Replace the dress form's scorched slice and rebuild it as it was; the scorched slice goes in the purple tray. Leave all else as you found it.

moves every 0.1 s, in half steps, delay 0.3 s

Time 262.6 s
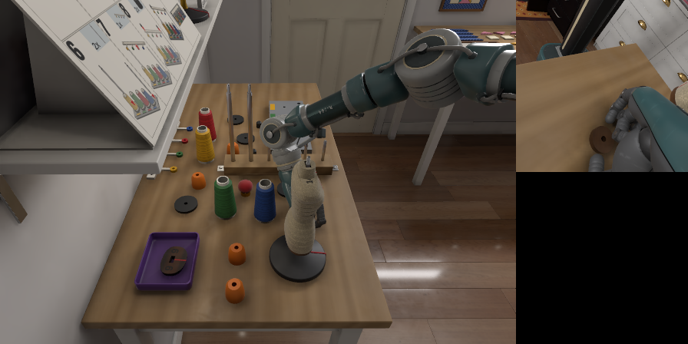C539 R528649388500600500547500412026t516518606i516576607m506544574r490540566l478539559e573555381

hold
Rt501506500i501494500
Rt501511500i501489500
Rt500501500i500498500m500500499
Rt500502499i500499499m500500497r500500497l501500498
Ri500500499
Rt500503499i500497499m500500497l501500497
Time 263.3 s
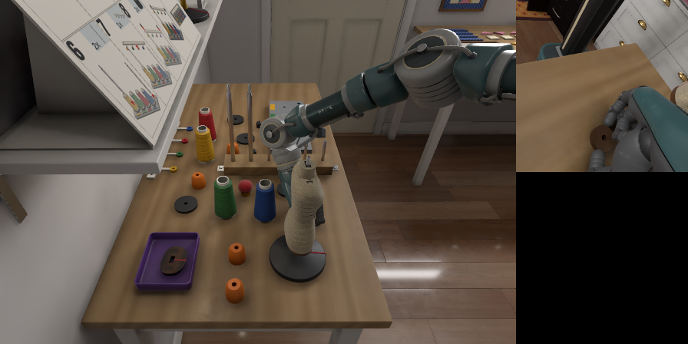C539 R528649388500600500547500412016t517525607i517569608m506544574r490540566l478539559e573555381

Rt500503500m500500497r500500497
R502498496t501503500i501497500m500500497l500500498
R502500496m500500497r500500497l500500498
Rt501503499m500500497r500500497l500500498
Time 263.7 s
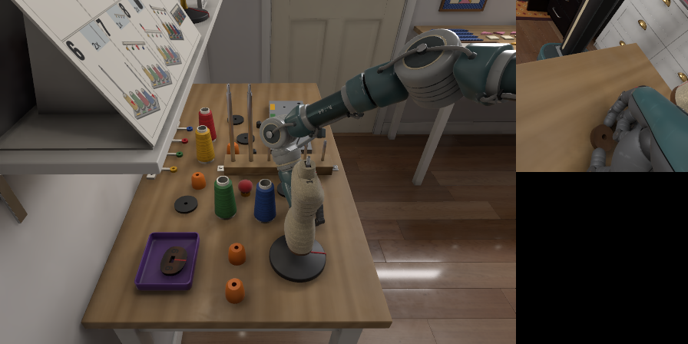C539 R528649388500600500547500412016t516525606i517569607m506544571r491540563l479539556e573555381

R502502499t500503499i500496499m500500497l500501498
Rm500500497r499501498
Rm500501498l500501499
R502500496r499501499l500501499
